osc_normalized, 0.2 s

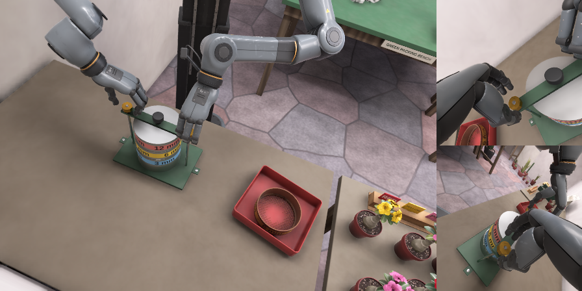R 444 -220 1013, 1 -1 -100, 7 100 -1, 46, tips 17 15 123, 26 78 125, 6 78 125, -15 78 121. L 520 -42 1016, 0 -1 -100, -93 37 0, 46, tips 17 -15 123, 26 -78 125, 6 -78 124, -15 -78 121. Base. Camera 1005 -62 1639, -56 13 -82, 2 99 14

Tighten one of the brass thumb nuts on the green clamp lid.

[-0.004, 0.001, -0.008, 0.007, -0.001, 0.586, 0.05, 0.000, 0.000, 0.000, 0.000, 0.000, 0.000, 0.000, 0.000, 0.000, 0.000, 0.000, 0.000, 0.000, 0.003, 0.001, -0.005, -0.001, 0.510, 0.04, 0.000, 0.000, 0.000, 0.000, 0.000, 0.000, 0.000, 0.000, 0.000, 0.000, 0.000, 0.000, -0.001, 0.000, -0.001]
